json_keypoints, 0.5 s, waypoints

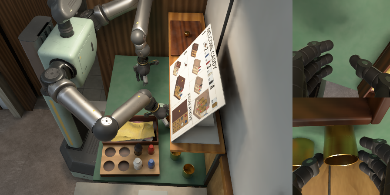R 604 -101 873, 56 17 -81, -28 96 1, 51, tips 0 -36 145, 23 37 147, 0 33 148, -23 37 147. L 414 66 972, 0 0 -100, 50 -87 0, 26, tips 0 22 145, 23 -21 147, 0 -21 147, -23 -21 146. Base. Camera 632 -901 2065, -13 61 -78, 98 20 0
{"right": {"points": [536.1, -122.0, 969.6, 613.7, -135.2, 872.3, 593.6, -67.0, 872.9], "thumb": [0.0, -35.6, 144.6], "index": [23.0, 36.6, 146.8], "middle": [0.0, 33.2, 147.8], "ring": [-23.0, 36.7, 146.6]}, "left": {"points": [413.7, 66.2, 1092.3, 425.0, 46.0, 972.4, 402.3, 85.7, 972.3], "thumb": [0.0, 22.3, 144.9], "index": [23.0, -21.0, 146.6], "middle": [0.0, -21.1, 146.5], "ring": [-23.0, -21.0, 146.5]}, "base": [0.0, 0.0, 0.000]}

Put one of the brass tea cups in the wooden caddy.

{"right": {"points": [536.7, -122.6, 983.4, 611.7, -128.0, 885.7, 595.3, -73.9, 886.5], "thumb": [0.0, -30.8, 143.8], "index": [23.0, 36.2, 146.7], "middle": [0.0, 27.2, 147.3], "ring": [-23.0, 36.4, 146.6]}, "left": {"points": [413.8, 66.6, 1092.4, 425.0, 45.7, 972.5, 402.2, 85.8, 972.3], "thumb": [0.0, 22.6, 144.9], "index": [23.0, -20.9, 146.9], "middle": [0.0, -21.4, 146.6], "ring": [-23.0, -21.1, 146.4]}, "base": [0.4, 0.2, 0.001]}
